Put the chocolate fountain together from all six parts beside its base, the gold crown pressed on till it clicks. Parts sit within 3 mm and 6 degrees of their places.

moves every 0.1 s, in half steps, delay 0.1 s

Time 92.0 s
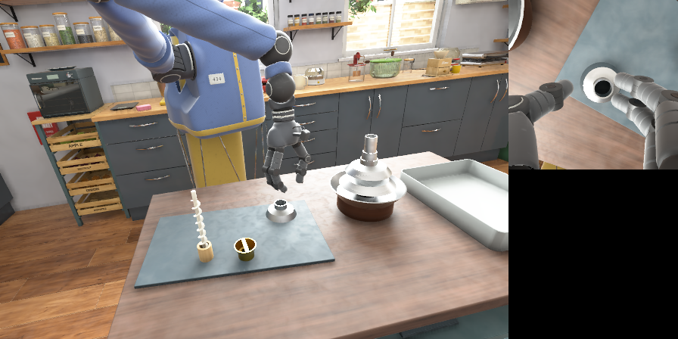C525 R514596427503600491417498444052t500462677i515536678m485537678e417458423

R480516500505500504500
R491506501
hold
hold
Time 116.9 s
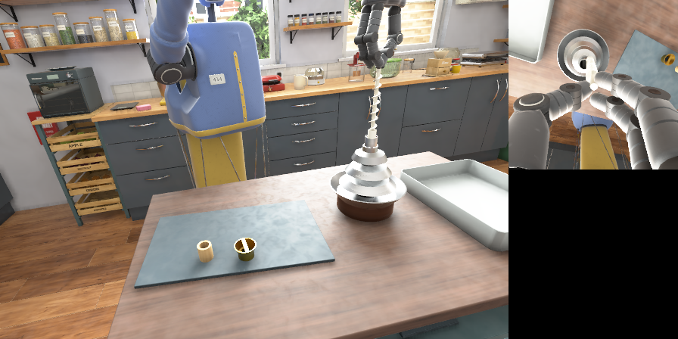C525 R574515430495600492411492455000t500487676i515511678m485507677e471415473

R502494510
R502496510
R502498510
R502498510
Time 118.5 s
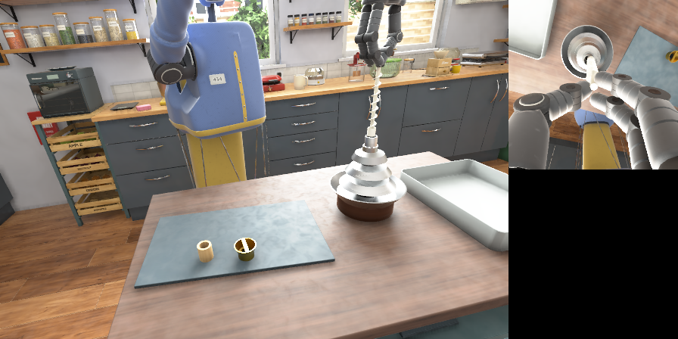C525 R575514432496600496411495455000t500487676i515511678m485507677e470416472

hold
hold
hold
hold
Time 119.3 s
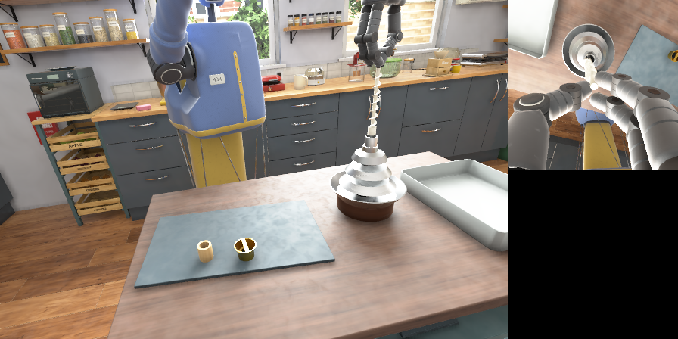C525 R575514432496600495411494455000t500487676i515511679m485507677e471416472

hold
R500498504497500501500
hold
hold
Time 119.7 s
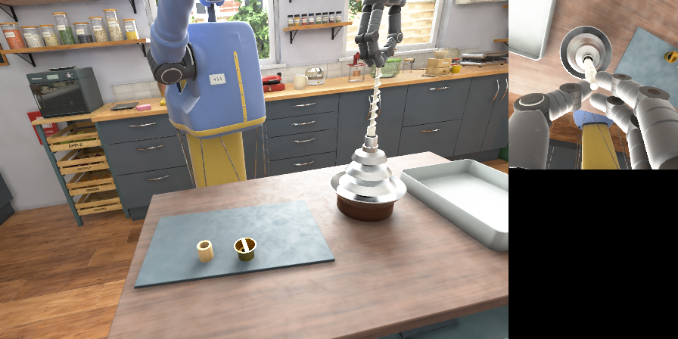C525 R575514433495600493411492455000t500487676i515511679m485507677e472415474

hold
hold
hold
R502498505
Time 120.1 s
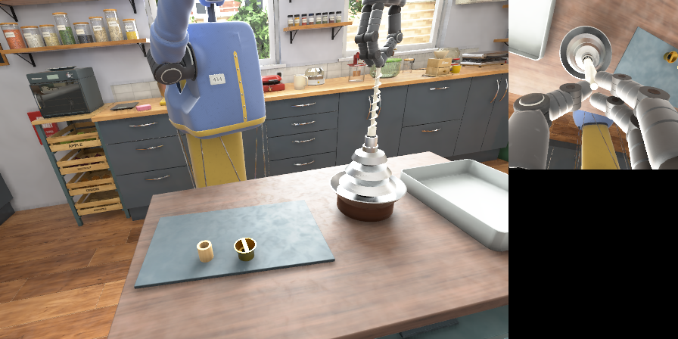C525 R575514433495600493411492455000t500487676i515511679m485507677e472415474

hold
hold
hold
R499500502
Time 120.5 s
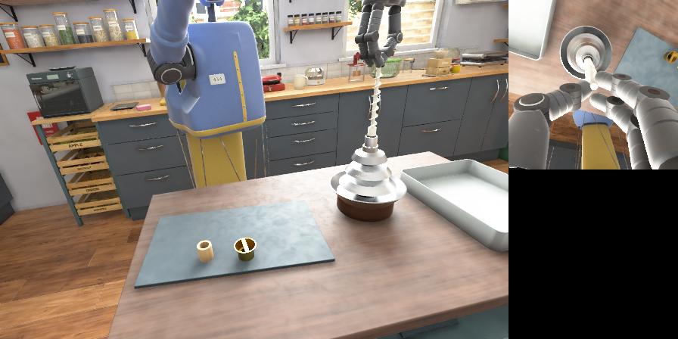C525 R575514433495600493411492455000t500487676i515511679m485507677e472415474

R499502502
R499504502
R501506503
R501506503
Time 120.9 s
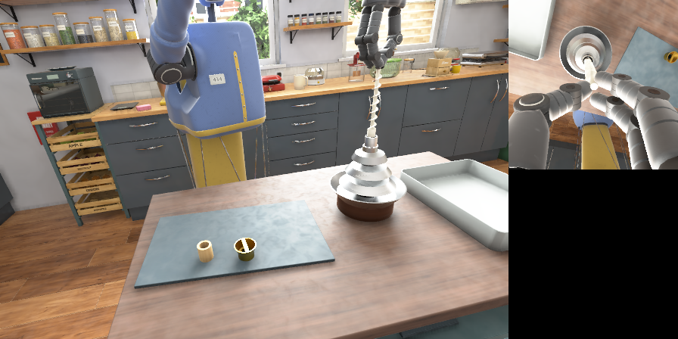C525 R575516433495600493411492455000t500487676i515511679m485507677e472416473

R501506503
R501506503
R501508503
R500508504
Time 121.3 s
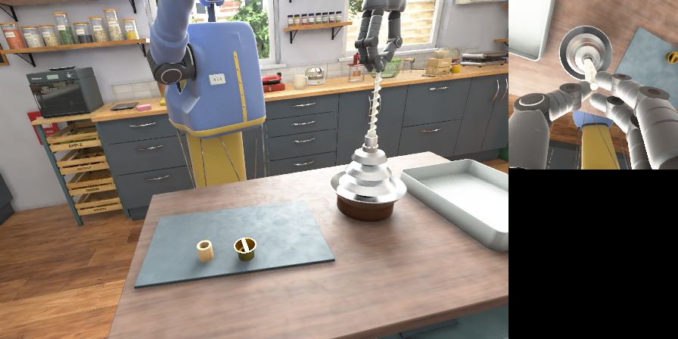C525 R575518433495600493411492455000t500487676i515511679m485507677e472417472

R500506504
R499502502
R499500502
hold
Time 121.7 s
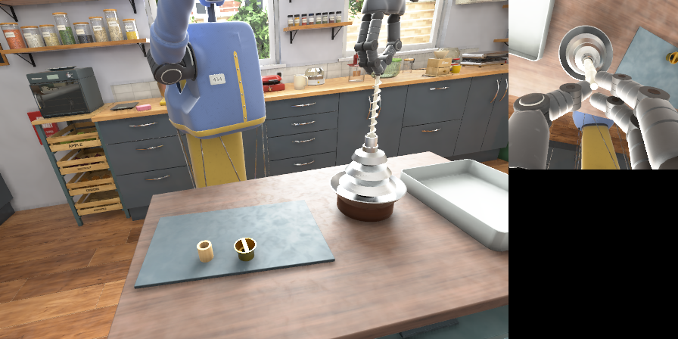C525 R575519432495600493411492455000t500487676i515511679m485507677e472417471

hold
hold
R500506504
R500518504
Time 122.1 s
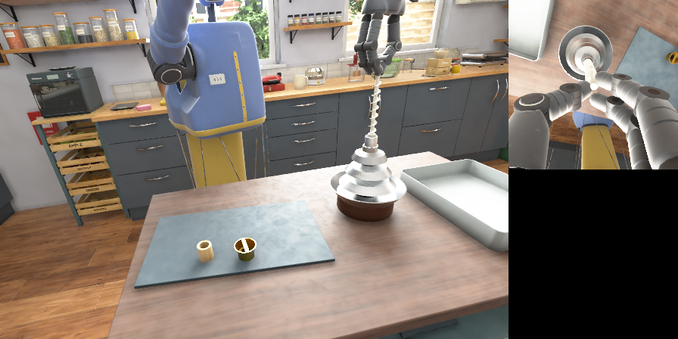C525 R575519433495600493411492455000t500487676i515511679m485507677e472417471

R501538503
R501556503
R500570504
R502574505
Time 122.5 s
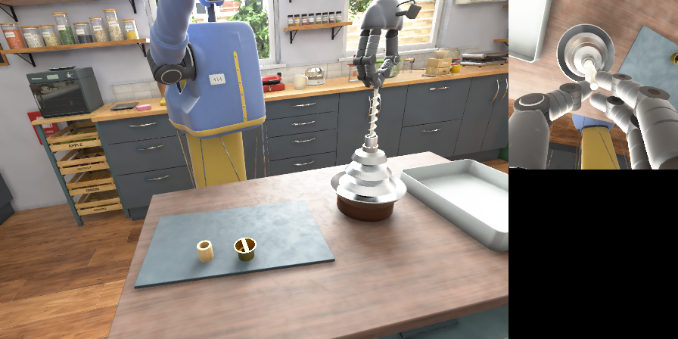C525 R575531433495600493411492455000t500487676i515511679m485507677e472422466

R500576506
R500574504
R500570504
R500562504
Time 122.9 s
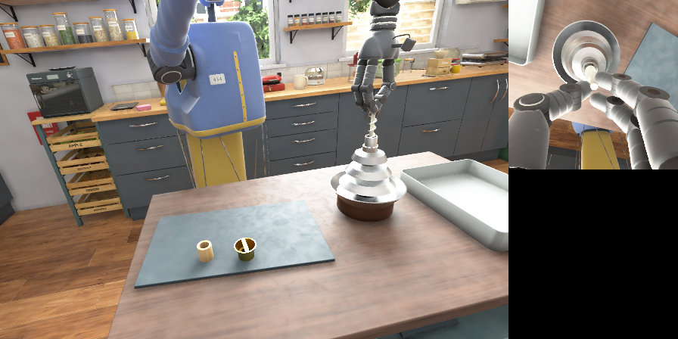C525 R575547433494600493411492455000t500487676i515511679m485507677e473430459

R500546504
R500528504498500499500
R500510504
hold
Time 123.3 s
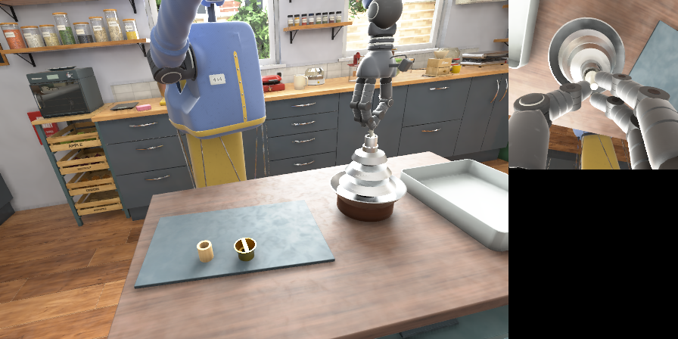C525 R575555433495600492411492455000t500487676i515511679m485507677e474434457

R501496503
hold
hold
hold
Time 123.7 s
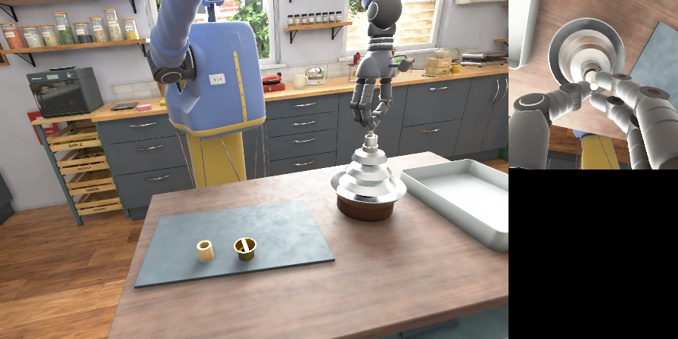C525 R575555433495600492411492455000t500487676i515511679m485507677e474434457

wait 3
R500498500
R500502500
R500504500
R501504503
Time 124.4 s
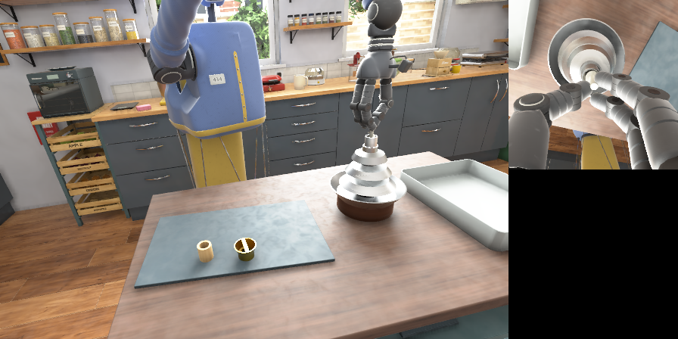C525 R575555433495600492411492455000t500487676i515511679m485507677e474434456

R501504503
R500506504
R500508504
R501508503
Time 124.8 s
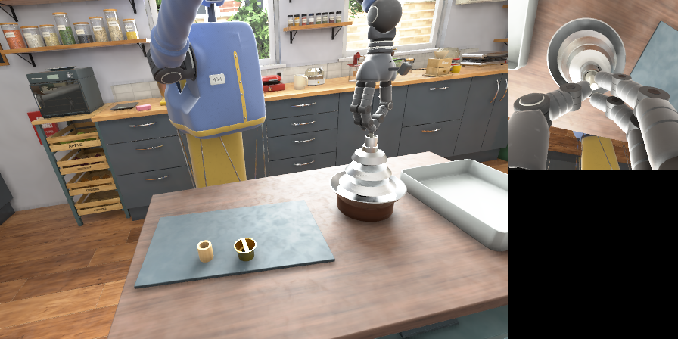C525 R575557433495600492411492455000t500487676i515511679m485507677e474435456

R501508503
R501508503
R501506503
hold
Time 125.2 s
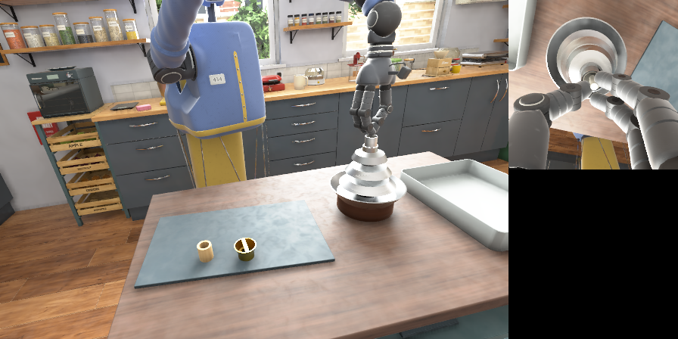C525 R575559433495600492411492455000t500487676i515511679m485507677e474437455

hold
hold
hold
hold
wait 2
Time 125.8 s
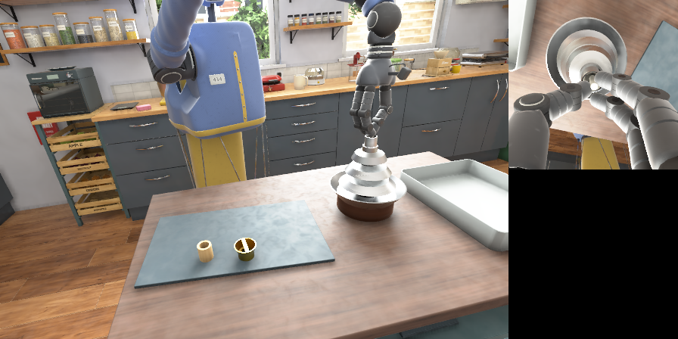C525 R575559433495600492411492455000t500487676i515511679m485507677e474437455

R500498504500498500500
R500498504500488500500
R499498502500474500500
R499498502500468500500
R497498503500466500500
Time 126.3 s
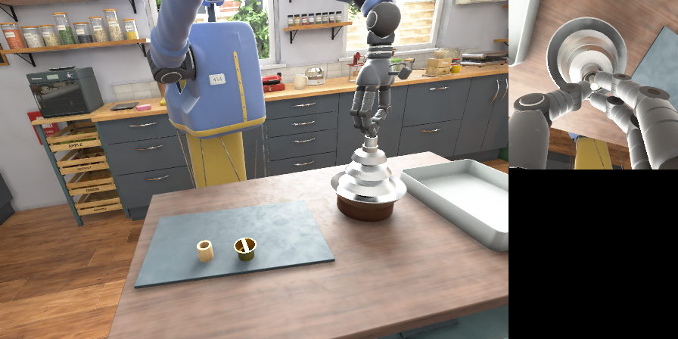C525 R575559433496600492417492445000t500487676i515511679m485507677e473435456

R497498503500468500500
R497498501500470500500
R501498503500478500500
R501498503
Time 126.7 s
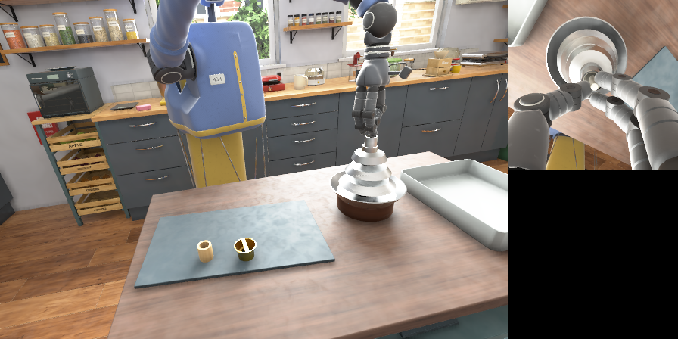C525 R574559432498600491432492427000t500487676i515511679m485507677e472433456

R501500503500504500500
R501502503500514500500
R501504503498514499500
R501504503498508499500
